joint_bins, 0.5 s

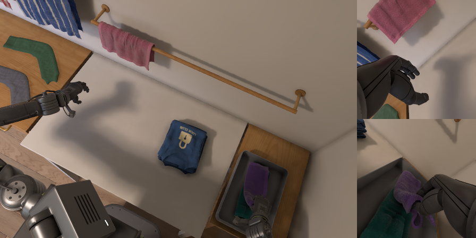R joints 62 99 -95 112 29 -15 61, 430 -471 891, 23 0 -97, 97 0 23, 2, tips 9 35 103, 14 50 105, 2 50 105, -11 44 102, -23 45 92. L joints 91 89 -107 122 36 -39 61, 496 370 963, 26 0 -96, -96 0 -26, 43, tips 13 -12 105, 18 -67 105, 3 -68 105, -11 -68 102, -23 -69 92. Torso joints 730. Base. Camera 118 -185 1999, 41 12 -90, 44 -90 8

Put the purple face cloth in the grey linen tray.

128 128 125 128 125 129 130 0 128 128 128 128 128 128 128 128 128 128 127 128 128 128 128 128 128 128 128 128 128 128 138 128 128 128 128 128 128 128 128 128 128 128 128 128 128 128 128 128 128 128
